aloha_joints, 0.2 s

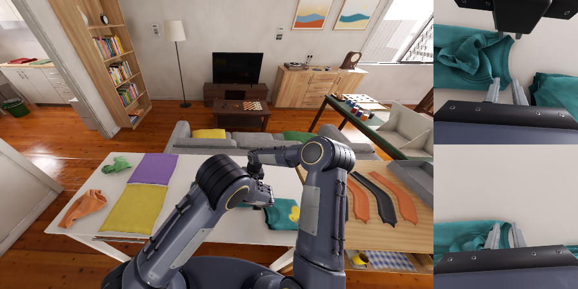R joints -3 52 3 87 -31 47 27, 533 -157 886, 0 1 -100, 0 -100 -1, 24. L joints -57 67 -11 91 -40 31 85, 428 -157 885, 37 0 -93, 0 -100 0, 24. Torso joints 574. Base. Camera 57 3 1596, 75 4 -66, 5 -100 0
[-0.995, 1.173, -0.193, 1.580, -0.696, 0.537, 1.481, 0.22, -0.046, 0.913, 0.048, 1.514, -0.540, 0.814, 0.473, 0.21, 0.574, 0.000, 0.000, 0.000]

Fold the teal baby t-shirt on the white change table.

[-0.992, 1.192, -0.203, 1.579, -0.702, 0.516, 1.488, 0.22, -0.032, 0.936, 0.063, 1.516, -0.569, 0.797, 0.497, 0.21, 0.575, 0.000, 0.000, 0.000]
